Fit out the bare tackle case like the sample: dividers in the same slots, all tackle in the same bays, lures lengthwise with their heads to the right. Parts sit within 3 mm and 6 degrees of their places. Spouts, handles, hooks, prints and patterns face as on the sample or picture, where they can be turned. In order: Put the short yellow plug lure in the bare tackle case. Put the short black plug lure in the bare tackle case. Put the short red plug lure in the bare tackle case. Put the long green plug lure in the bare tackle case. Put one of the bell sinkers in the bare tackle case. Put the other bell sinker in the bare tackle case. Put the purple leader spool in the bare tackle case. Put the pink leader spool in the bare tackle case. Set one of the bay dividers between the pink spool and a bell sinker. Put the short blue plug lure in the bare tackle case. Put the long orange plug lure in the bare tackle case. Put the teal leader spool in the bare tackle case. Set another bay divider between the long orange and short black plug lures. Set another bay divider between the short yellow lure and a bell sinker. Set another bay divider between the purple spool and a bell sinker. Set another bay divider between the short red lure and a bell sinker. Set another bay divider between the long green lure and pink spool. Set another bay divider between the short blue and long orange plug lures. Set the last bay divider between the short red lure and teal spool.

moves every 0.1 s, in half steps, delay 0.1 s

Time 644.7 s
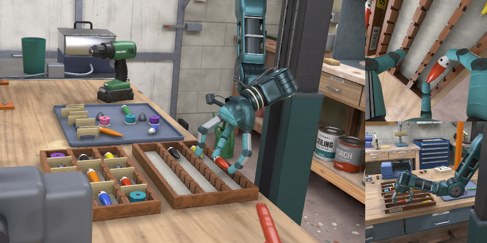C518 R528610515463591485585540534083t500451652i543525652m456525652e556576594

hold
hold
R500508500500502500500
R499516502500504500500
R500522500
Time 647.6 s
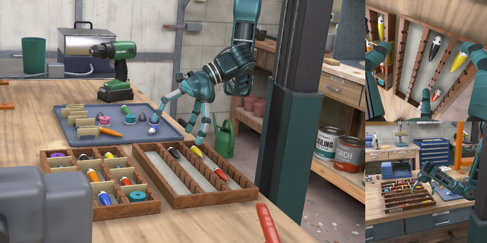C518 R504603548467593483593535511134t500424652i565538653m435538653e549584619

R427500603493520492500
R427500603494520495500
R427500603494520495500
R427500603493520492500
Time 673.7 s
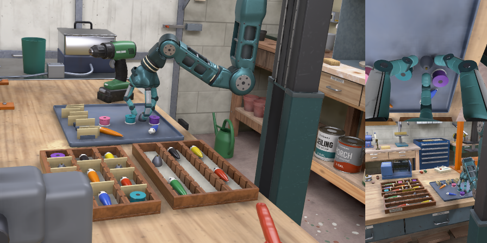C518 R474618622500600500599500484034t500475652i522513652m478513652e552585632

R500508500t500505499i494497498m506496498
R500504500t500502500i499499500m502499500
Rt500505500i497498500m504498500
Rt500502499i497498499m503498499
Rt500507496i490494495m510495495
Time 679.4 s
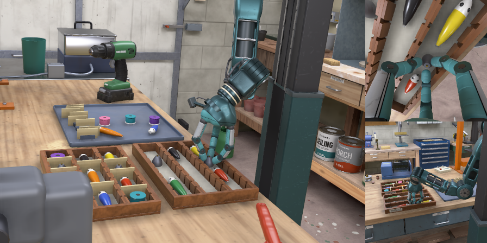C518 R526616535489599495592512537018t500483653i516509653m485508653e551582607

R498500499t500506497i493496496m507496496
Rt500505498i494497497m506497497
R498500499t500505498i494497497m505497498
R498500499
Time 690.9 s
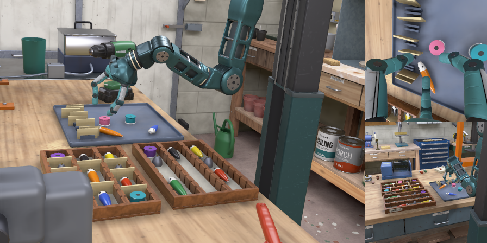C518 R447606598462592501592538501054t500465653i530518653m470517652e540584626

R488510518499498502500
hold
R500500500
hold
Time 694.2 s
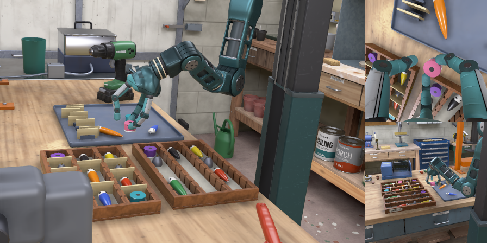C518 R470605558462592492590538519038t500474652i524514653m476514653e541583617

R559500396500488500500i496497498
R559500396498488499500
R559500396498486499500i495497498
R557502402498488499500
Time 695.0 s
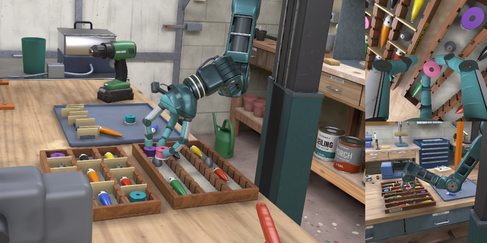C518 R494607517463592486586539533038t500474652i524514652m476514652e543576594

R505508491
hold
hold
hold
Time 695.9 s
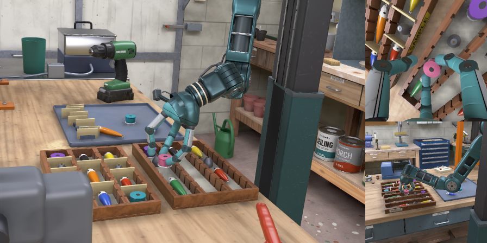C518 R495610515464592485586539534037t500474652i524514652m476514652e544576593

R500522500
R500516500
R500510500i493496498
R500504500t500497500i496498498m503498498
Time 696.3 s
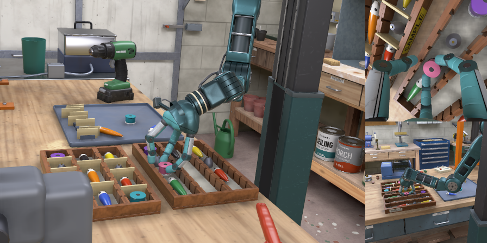C518 R495615515464592485586539534037t500474652i523514653m476514652e544576594

R500502500t500493501i500500499m499500499
Ri501501499m499501499
Rt500496500i502501499m498501499
Ri502501499
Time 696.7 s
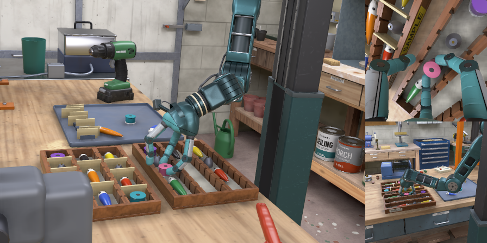C518 R495616515464592485586539534043t500468653i524514652m475515652e544576594

Ri503502500m498501500
Rm497501501
Ri503502501
hold
hold
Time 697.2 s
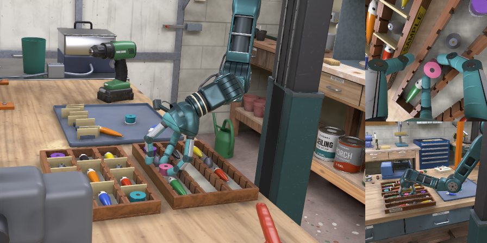C518 R495616515464592485586539534049t500467652i528516652m472516652e544576594

R500478500
R499460502499502502500
R493462505493512499500
R486472512486524499500t500503500i498499500m502499500
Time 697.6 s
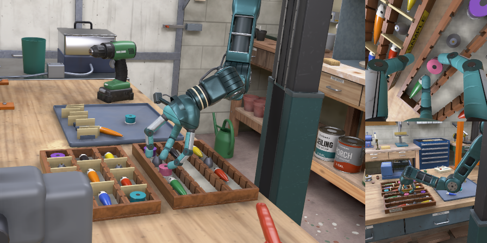C518 R495611515463592485586540532050t500467652i529517652m472516652e544576593

R475482519475538496500t500508500i493496500m507496500
R469490526467548494500t500512500i490494500m510494500
R464494530461556495500t500512500i490494500m510494500
R462496531458560495500t500504498i495497498m505497498
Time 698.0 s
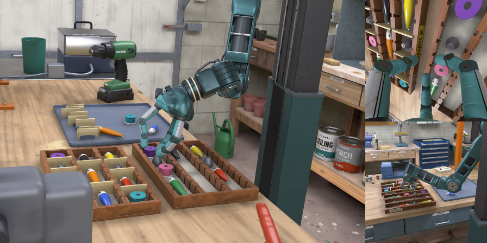C518 R489607519461589477592539496033t500476653i522513653m479512652e543576594

R460498535457562494500t500512494i484491492m516491492
R460500535457562494500t500502500i497498500m502499500
R457500535455560495500t500507498i491495496m508495496
R456502536454560497500t500513494i484491490m516491490
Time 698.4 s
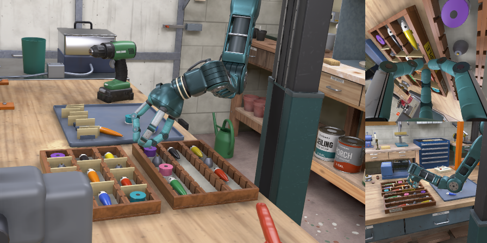C518 R480606526452582469579525444012t500485650i512507650m488507649e541577596

R455502538454560497500t500498501i501501501m498501501
R452500538453560498500t500502500i496498499m504498499
R450500537453560498500t500491505i509505506m491505506
R449502536456560498500
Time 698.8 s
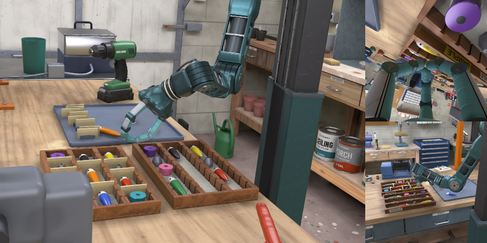C518 R469606535438571466545497411003t500488649i507504648m492504648e538577598

R447500532456560498500
R445500531455560495500
R446500529455560492500
R448500527455560490500
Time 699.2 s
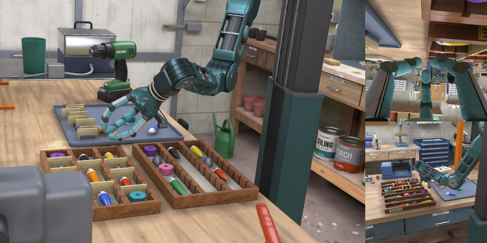C518 R457607542426563475501464407019t500482653i515509652m485509652e533576598

R449500526456560488500
R449498526454560487500
R453498527456560485500
R455498528456558481500
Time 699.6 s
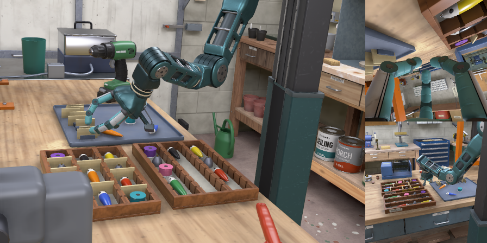C518 R446607549423563488459437434019t500482653i515509652m485509652e524572595

R456498529458558479500
R460498532459560478500
R466498534462560477500
R467498538463562476500
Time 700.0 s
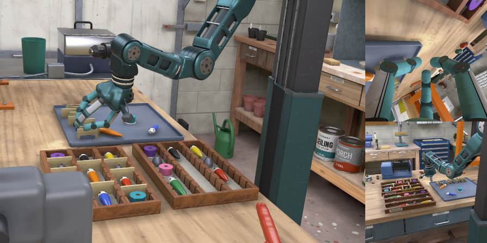C518 R437607555431573500428433482019t500482653i515509652m485509652e513567595

R472498542464562474500
R476498547465562473500
R479498555468560470500
R483498560470560466500
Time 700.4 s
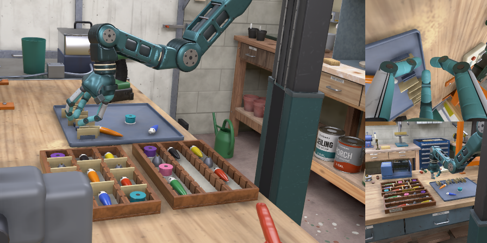C518 R432607565450586508420450535019t500482653i515509652m485509652e503563600

R488498567473560463500
R493498573475558460500
R497498574480554461500
R499502568483548464500
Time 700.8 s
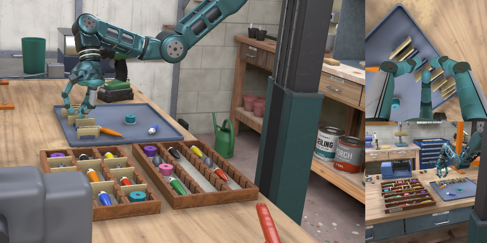C518 R430606581480598506436482575019t500482653i515509652m485509652e493559610

R501504554487536472500
R503508538492524481500
R502506520497512490500
R499502504500504497500
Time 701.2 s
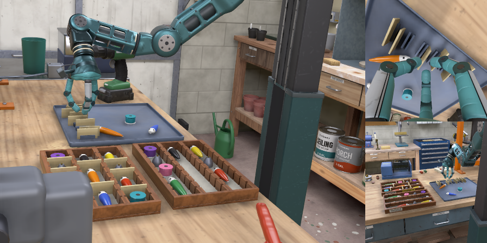C518 R431608591499600500454499589019t500482653i515509652m485509652e488556619

hold
hold
R501514498
R501528498
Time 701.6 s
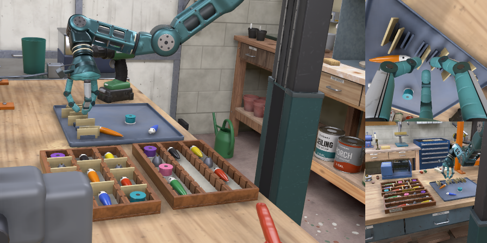C518 R431608591500600500455500589019t500482653i515509652m485509652e488556619

R503532500
R500530500t500503500i498499500m502499500
R500524500t500506500i496498500m504498500
R498514499i496497500
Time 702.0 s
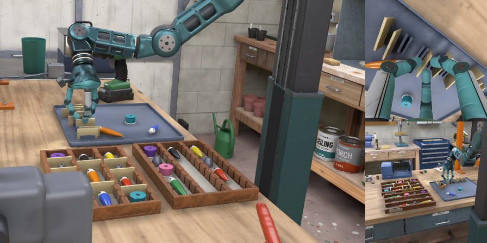C518 R432615591500600500455500589017t500483653i515508653m485508652e488556619

R500506500t500506500i496497500m504498500
R500502500t500506500i495497500m504498500
Rt500501500i495497500m504497500
Rt500500499i500500499m505497499
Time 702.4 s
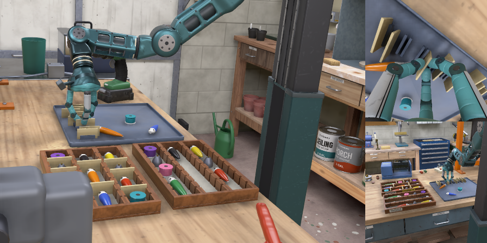C518 R431616591500600500455500589008t500489653i511506653m489507653e488556619

Rm506497499
Rm506497499
Rt500508497i491495496m507496496
Rt500517491i480489489m516491488
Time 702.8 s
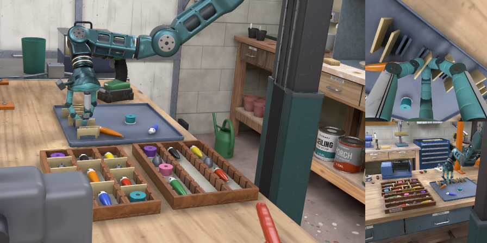C518 R431616591500600500455500589006t500487653i510506652m493504653e488556619

Rt500525485i473484480m525486478
Rt500525484i475485480m525485478
Ri474485479m524485479
R500498500t500524485
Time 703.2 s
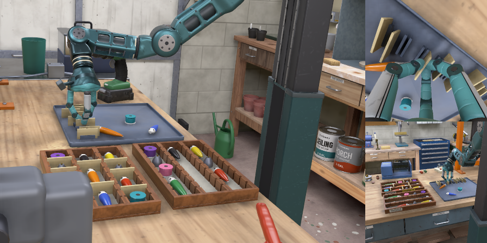C518 R431616591500600500455500589000t500489652i506503651m495503651e488556619

R500484500
R500466500m525486478
R502456497
R507456491
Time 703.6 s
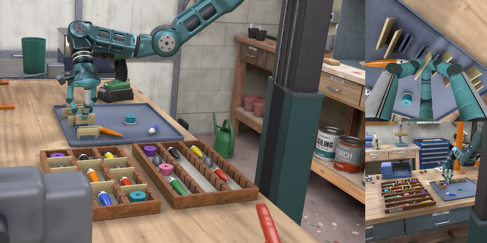C518 R431611591500600500455500589000t500489652i506503651m495503651e488556619

R522466472500502500500
R540478450
R559490429500504500500
R573496415500504500500
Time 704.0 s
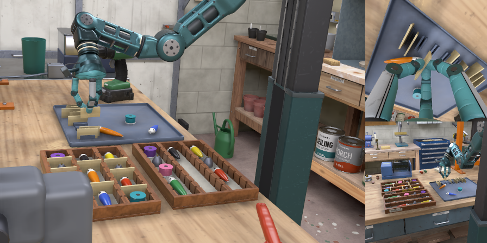C518 R436605585500600500456500590000t500489652i506503651m495503651e492559617

R582500409500504500500
R584500411500504500500
R585500412
R584500413498502499500
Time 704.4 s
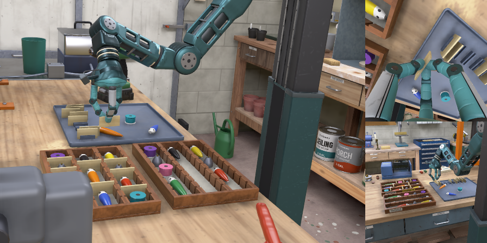C518 R456605563499600500459499591000t500489652i506503651m495503651e503567609

R582500412498502499500
R582500409500504500500
R582500409
R581500411498502499500
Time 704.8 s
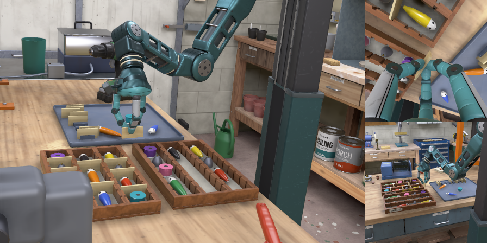C518 R472605546499600500461499592000t500489652i506503651m495503651e513570601

R577502418498502499500
R570506428498502499500
R549516447498502499500
R530522468
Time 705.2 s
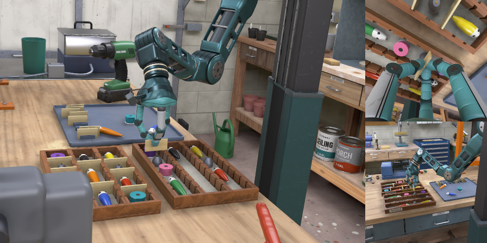C518 R490606526500600500462500593000t500489652i506503651m495503651e521570593

R514514486
hold
R500500500
hold
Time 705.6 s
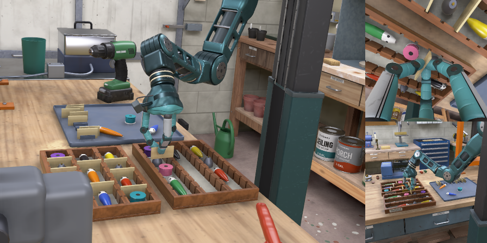C518 R493608523500600500463500593000t500489652i506503651m495503651e523570591

hold
R500504503496498502500
R500510503493496502500
R500510503496496502500
R499508502
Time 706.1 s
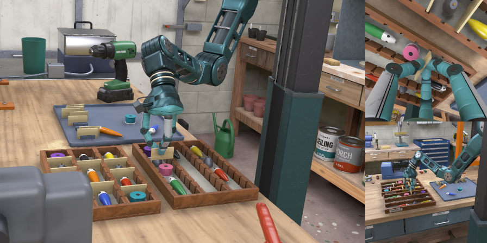C518 R493610523499600497461502592000t500489652i506503651m495503651e524571593

R500508500
R500510500
hold
R502504501m525486479
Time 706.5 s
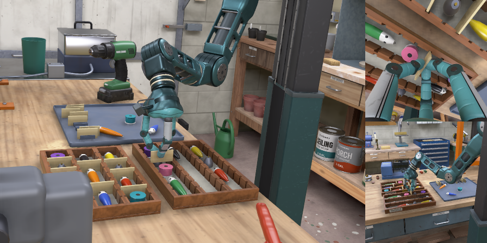C518 R493611523499600497461503592000t500489652i506503651m495503651e524571593

hold
hold
R500506500
R500510500
R500510500
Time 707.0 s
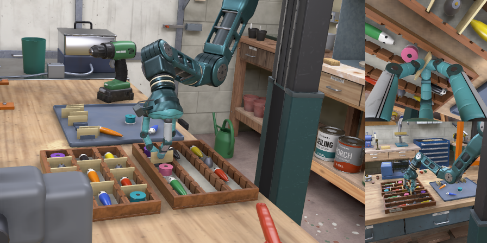C518 R493612523499600497461503592000t500489652i506503651m495503651e524571593

R502510501t500518490i480489486m520489485
R502508501t500506497i493496496m507496496
Rt500499500i501500500m499500500
Rt500499500
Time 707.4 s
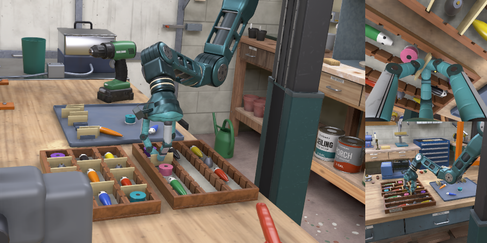C518 R493613523499600497461503592000t500489653i506503651m495503651e524571594

Rt500499500i501501500m499501500
R500502500t500499499i502501499m498501499
Rt500498499m498501499
Rt500498499i502501499m498501499
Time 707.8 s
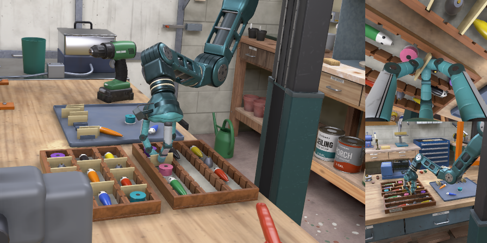C518 R493614523499600497461502592005t500485653i508505651m492504652e524572594

Ri502501500
Rt500501500i502501501m498501501
Ri502501501m497502501
Ri502501501m497502501
Ri502501501
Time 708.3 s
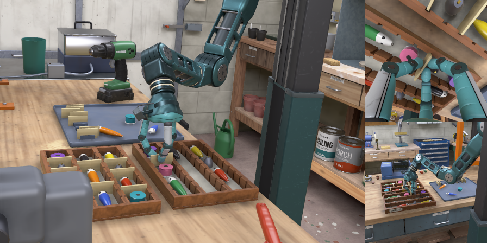C518 R493614523499600497461502592010t500485652i511506651m490506651e524571594

R500496500i502501501
R500482500
R500468500
R504472495503500500500
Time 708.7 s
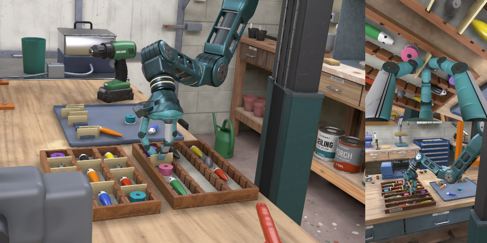C518 R493611523499600497461503592013t500485652i513507652m488507652e524571593

R508484493507500498500
R510496490
R513506490
R508518493
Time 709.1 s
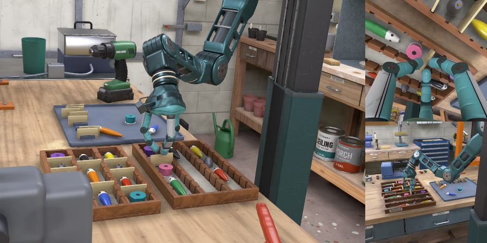C518 R495608522500600500461500592013t500485652i513507652m488507652e523569591

R503526500
R502526501m499501501
R502520501501500498500i501501501
R500514500m498501502
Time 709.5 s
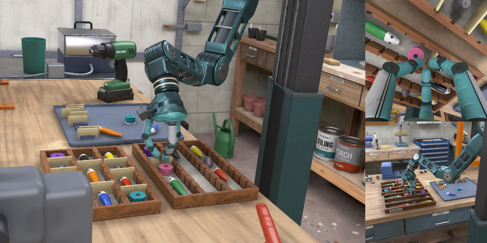C518 R496612521500600500461500592012t500485652i512507652m488507651e524570591

R500506500m498501502
R500496500i502501502m497502502
R500484500
R500484500m498501501
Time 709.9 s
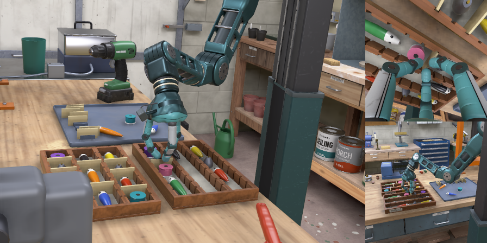C518 R496612521500600500461500592013t500485652i513507652m487507653e524570591

Ri500500499m500500499
hold
hold
R498484512498506499500
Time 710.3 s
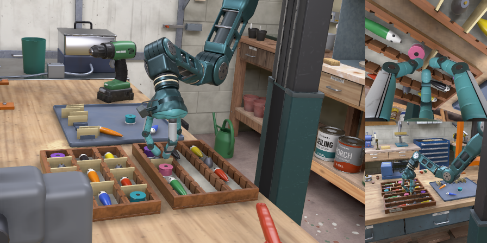C518 R496610521500600500461500592014t500485652i514508652m486508652e524570591

R499470530494514498500
R500470561491526495500
R498476590488540493500t500496500i503502500m497501500
R499484611485550490500t500491500i508504500m493504500
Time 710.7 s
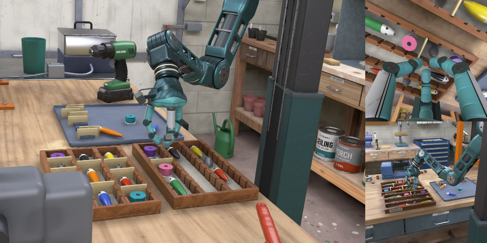C518 R496605530502600495475506597015t500485652i514508652m486508652e526574597

R498492621484554488500t500486500i512507500m488507500
R500498622485554483500t500483500i515508500m485509500
R500500622486554482500t500482500i516509500m484509500
R500502622488554480500t500482500i516509500m484509500
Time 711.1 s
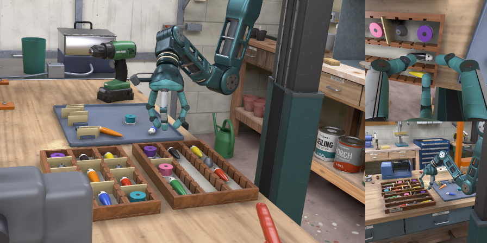C518 R496603553507598482511518598040t500471652i524514652m476514652e536583618

R498502621488554480500t500482500i516509500m484509500
R497504613489550479500t500483500i516509500m484509500
R499506598491542480500
R499512573494532485500m493504500
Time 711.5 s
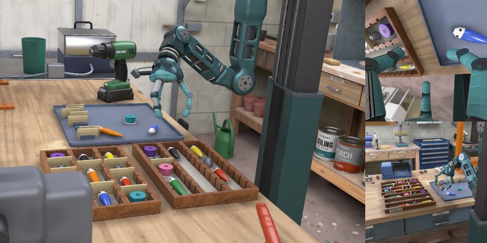C518 R496603581512593466554522581090t500446652i546526652m455526652e552585632

R498516547499520489500
R499512524501510493500
hold
hold
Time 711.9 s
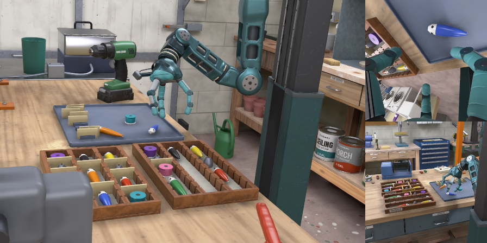C518 R496605590514591462566520572098t500443652i549529652m450529652e558585632

hold
R500518500502500501500
R500536500
R502540501502498501500
R499534502
